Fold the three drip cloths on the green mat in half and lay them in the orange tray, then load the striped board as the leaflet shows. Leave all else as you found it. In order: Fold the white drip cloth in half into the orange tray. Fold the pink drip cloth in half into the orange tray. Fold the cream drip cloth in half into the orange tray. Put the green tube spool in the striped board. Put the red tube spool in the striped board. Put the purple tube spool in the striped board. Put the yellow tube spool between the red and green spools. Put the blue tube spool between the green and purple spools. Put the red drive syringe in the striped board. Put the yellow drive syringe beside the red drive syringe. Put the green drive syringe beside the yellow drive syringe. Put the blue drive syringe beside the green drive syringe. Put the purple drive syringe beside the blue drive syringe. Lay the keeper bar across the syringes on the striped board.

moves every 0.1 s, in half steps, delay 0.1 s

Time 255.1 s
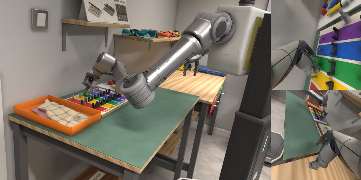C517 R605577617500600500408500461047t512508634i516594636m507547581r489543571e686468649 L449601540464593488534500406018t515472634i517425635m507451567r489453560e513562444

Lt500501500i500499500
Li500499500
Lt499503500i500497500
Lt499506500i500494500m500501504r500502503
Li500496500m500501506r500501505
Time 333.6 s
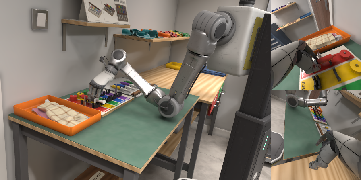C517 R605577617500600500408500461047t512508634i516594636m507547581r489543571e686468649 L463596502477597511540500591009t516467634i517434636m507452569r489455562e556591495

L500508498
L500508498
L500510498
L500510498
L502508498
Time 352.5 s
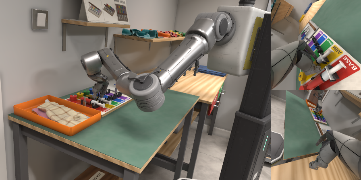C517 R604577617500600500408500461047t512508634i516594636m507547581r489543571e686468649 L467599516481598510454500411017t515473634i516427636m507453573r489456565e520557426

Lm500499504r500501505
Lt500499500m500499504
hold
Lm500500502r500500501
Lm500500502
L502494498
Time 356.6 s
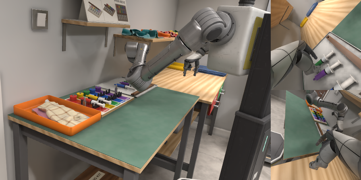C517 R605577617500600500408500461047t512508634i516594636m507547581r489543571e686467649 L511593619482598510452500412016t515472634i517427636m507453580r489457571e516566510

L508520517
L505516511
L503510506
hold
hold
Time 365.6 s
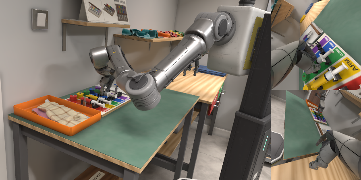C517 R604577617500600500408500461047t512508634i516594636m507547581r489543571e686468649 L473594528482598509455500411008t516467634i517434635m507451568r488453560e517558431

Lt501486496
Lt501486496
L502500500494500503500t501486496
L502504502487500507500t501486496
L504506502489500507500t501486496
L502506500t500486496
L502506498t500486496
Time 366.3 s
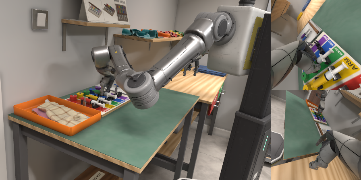C517 R604577617500600500408500461047t512508634i516594636m507547581r489543571e686468649 L473595528478598503455493411008t516467634i517434635m507451568r488453560e515558432

L502506498t500486496
L502508498t500486496
L502508500t500486496
L502506500t500486496
L502506498t500486496
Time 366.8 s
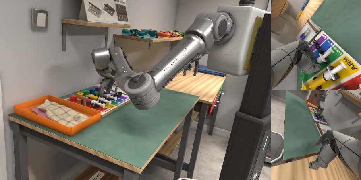C517 R604577617500600500408500461047t512508634i516594636m507547581r489543571e686468649 L473598528478598503455493411008t516467634i517434635m507451568r488453560e516559432

L502508498t500486496
L502508500t500486496
Lt500486496
L502498500t500486496
Lt500486496
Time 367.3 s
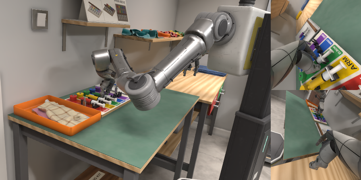C517 R605577617500600500408500461047t512508634i516594636m507547581r489543571e686468649 L473599528478597503455493411008t516467634i517434635m507451568r488453560e517559433

Lt500486496
Lt500486496
Lt500486496
Lt500486496
Lt500491498i501508498
Lt500498500i500502500
Lt500501500i500499500
hold
Li500499500
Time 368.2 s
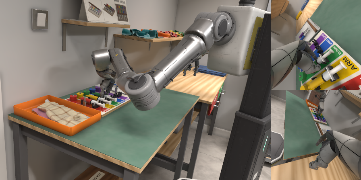C517 R604577617500600500408500461047t512508634i516594636m507547581r489543571e686468649 L473599528478597503455493411010t515469635i517433636m507451568r488453560e516559433

Lt500500499i500499500
Lt500503500i500496500
Lt500504500
hold
Lt500501500i500498500m500500503r500502504
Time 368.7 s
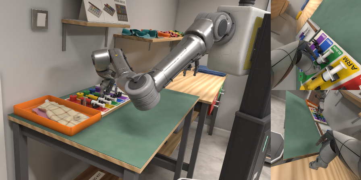C517 R604577617500600500408500461047t512508634i516594636m507547581r489543571e686468649 L473599528478597503455493411015t515471634i517430635m507451568r488453560e516559433

Lt500499500i499498500m500502508r500501505
Lm499502508r501501506
Li500499500m499501506r501501506
Lm499499504r500501505
Lm500500502r500501504
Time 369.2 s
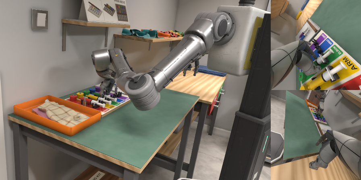C517 R604577617500600500408500461047t512508634i516594636m507547581r489543571e686468649 L473599528478597503455493411016t515472634i516427636m507453576r489455567e516559433

L500496498m500500502
L500488498m500500502
L502478498
L502468500
L504460502
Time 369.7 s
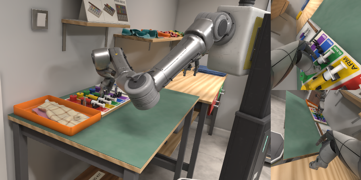C517 R604577617500600500408500461047t512508634i516594636m507547581r489543571e686468649 L473597528478597503455493411016t515472634i517426636m507453579r489456571e516558432

L507456513
L515460526
L523470543
L530478558
L533486568
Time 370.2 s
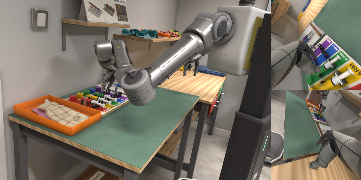C517 R604577617500600500408500461047t512508634i516594636m507547581r489543571e686468649 L476588533478597503455493411016t515472634i517426636m507453580r489456571e512556435

L536490574e485524567
L538492579e488526575
L539492585
L537494587
L535496588
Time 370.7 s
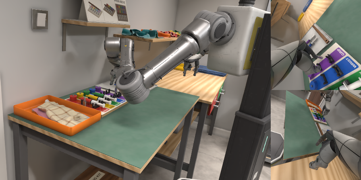C517 R604577617500600500408500461047t512508634i516594636m507547581r489543571e686467649 L485586552478598503455492411016t515472634i517426636m507453580r489456571e508561452

L531500588504498498500
L526506589506498497500
L522510589506496497500e511522582
L518514589506496499500e515522580
L519518585506496499500
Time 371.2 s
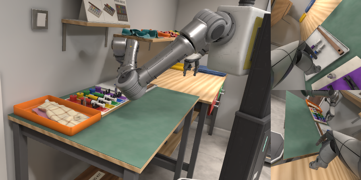C517 R605577617500600500408500461047t512508634i516594636m507547581r489543571e686467649 L492587576480598504457495410016t515472634i517426636m507453580r489456571e507565473

L518522576506496499500
L517526566506496499500
L514528556506498499500
L511534543
L511540529
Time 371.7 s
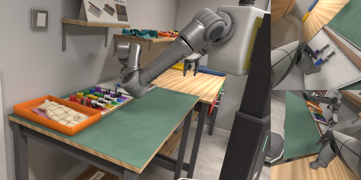C517 R605577617500600500408500461047t512508634i516594636m507547581r489543571e686467649 L496593595482598507459499409016t515472634i517426636m507453580r489456571e511569489

L507544513
L502540500
L498530496
L498520496
hold
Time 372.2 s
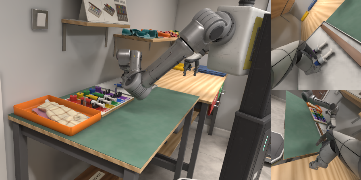C517 R605577617500600500408500461047t512508634i516594636m507547581r489543571e686467649 L498603599482598508459500409016t515472634i517426636m507453580r489456571e515571491

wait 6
L500498496
hold
hold
hold
L500500498t500498500i499503500
Lt501495500i500505500
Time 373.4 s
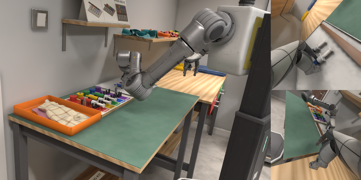C517 R605577617500600500408500461047t512508634i516594636m507547581r489543571e686468649 L498604599482598508459500409016t515472634i517427636m507453580r489456571e515572490

Li500505500
Lt501496500i501506500
Lt501496500i501506500
Lt500500499i500503499
Lt500495498i500507497m500500499r500500499
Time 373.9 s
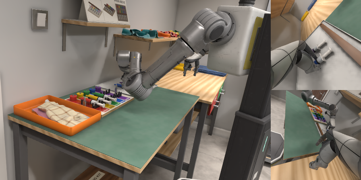C517 R605577617500600500408500461047t512508634i516594636m507547581r489543571e686468649 L498604599482598509459500409009t516467634i517432636m507453580r489456571e515572490

Lt501489497i502512496m500500496r500500497
Lt501485496i502513496
Lt501488497i501509497m500500497r500500497
L500498498t500493499i500505499m500500497r500500497
Lt500494499m500500497r500500497
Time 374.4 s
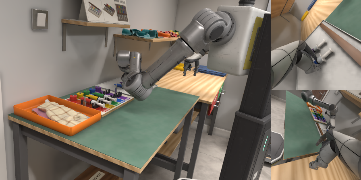C517 R605577617500600500408500461047t512508634i516594636m507547581r489543571e686468649 L498604599482598508459500409008t516467634i517433635m507453576r489456567e515572490

Li501505499m500500497r500500497
L500496498t500494498m500500497r500499497
L500490498m500500497
L500482498
L500472496
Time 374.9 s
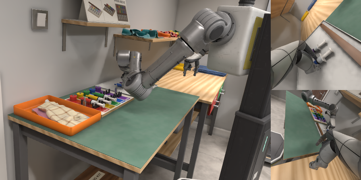C517 R605577617500600500408500461047t512508634i516594636m507547581r489543571e686468649 L497603599482598508459500409008t516467634i517433636m507452571r489455563e515571490

L499464492
L498458480
L498456466
L497458453r500499500e489494471
L494460445500502500500t501492498i501507498r500499499e490494463
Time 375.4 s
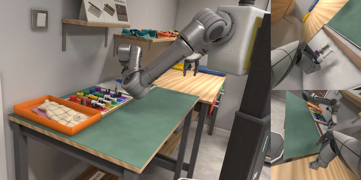C517 R605577617500600500408500461047t512508634i516594636m507547581r489543571e686468649 L497594595481598509459500409008t516467634i517433636m507452571r489455563e512569488

L493464435500504500500t501491498i501509498m500499498
L492466427498506500500t501489497i501510497r500499498
L488472422498506498500t501488497i501512496
L485478420498506498500t501487496i502513495m500500499
L479490417t501486496i502513496
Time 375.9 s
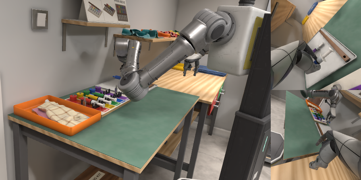C517 R605577617500600500408500461047t512508634i516594636m507547581r489543571e686468649 L495585577481598509456500410008t516466634i517433635m507451569r489453561e509567474

L475496417500502500500t501486496
L471500418t501486496e506488430
L468500420t501487496e505488436
L468500424t501487496e505484438
L470500428t501487496e504482442
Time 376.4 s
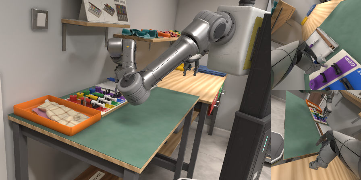C517 R605577617500600500408500461047t512508634i516594636m507547581r489543571e686468649 L488585557481598510455501411008t516466634i517433635m507452568r489453561e509564455

L471500434t501488496i502512496
L472506441t500492498i501508498m500500499r500500499
L475518449t500495499i501505499m500500501r499500500
L480530458r500501501
L487532470m500500502
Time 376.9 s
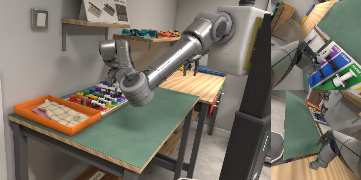C517 R604577617500600500408500461047t512508634i516594636m507547581r489543571e686468649 L481588542482598510455501411009t516467634i517433636m507452568r489453560e512560441

L494528483r500501502
L499524494
L500518498
hold
hold
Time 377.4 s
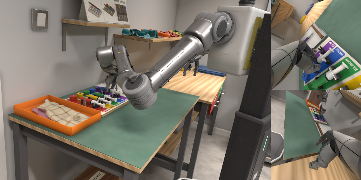C517 R604577617500600500408500461047t512508634i516594636m507547581r489543571e686468649 L479594539482598510455500411009t516467634i517433636m507452570r489455562e514561438

hold
hold
hold
L502498500
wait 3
L502500498
L502504498
L502506498
L502508500
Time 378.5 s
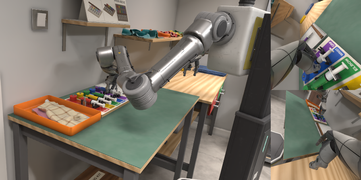C517 R604577617500600500408500461047t512508634i516594636m507547581r489543571e686468649 L479595539482598510455500411009t516467634i517433636m507452570r489455563e515561438

L502508500
L502506498
L502506498
L502506498
L502508498
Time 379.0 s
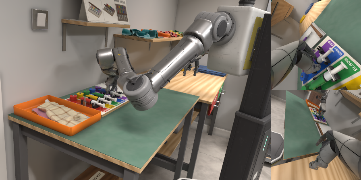C517 R604577617500600500408500461047t512508634i516594636m507547581r489543571e686468649 L479597539482598510455500411009t516467634i517433636m507452570r489455563e515562438

L500508498
L500508498
L502506500
L502504500
Lt501493498m500500501
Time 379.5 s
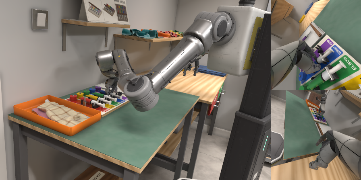C517 R604577617500600500408500461047t512508634i516594636m507547581r489543571e686468649 L479599539482598510455500411009t516467634i517433636m507452570r489455563e516562439

Lt501491498i500506498
Lt502490497i501508497m500500499r500499499
hold
Lt501496499i501503499m500500499r500500499
Lt500501500i500500501m500500501r500501501
Li500499500
Lt500501500i500499500
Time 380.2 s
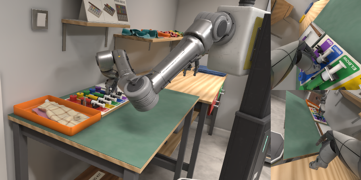C517 R604577617500600500408500461047t512508634i516594636m507547581r489543571e686468649 L479599539482598510455500411010t516468634i517433635m507452569r489454562e516563439

Li500499500
Lt500502500i500498500
Lt499504500i499496500
hold
Lt500501500i500497500m500501503r500501503
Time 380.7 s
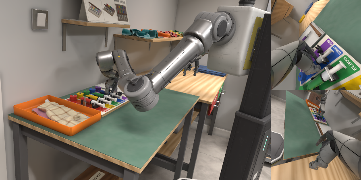C517 R604577617500600500408500461047t512508634i516594636m507547581r489543571e686468649 L479600539482598510455500411014t515471634i517430635m507452570r489455563e516563439

Li500498500m500502504r500501505
Lm500500503r500501506
Lm500500502r500501505
Lm500500502
Lr500500502
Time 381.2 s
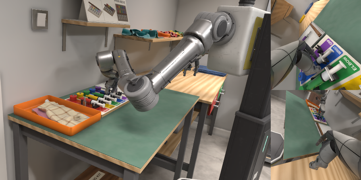C517 R604577617500600500408500461047t512508634i516594636m507547581r489543571e686468649 L479600539482598510455500411016t515472634i517427635m507453574r489456569e516563439

Lm500500502
L502492498m500500502
L502484498m500500502e497500506
L502472498m499500502
L502464500m499500502
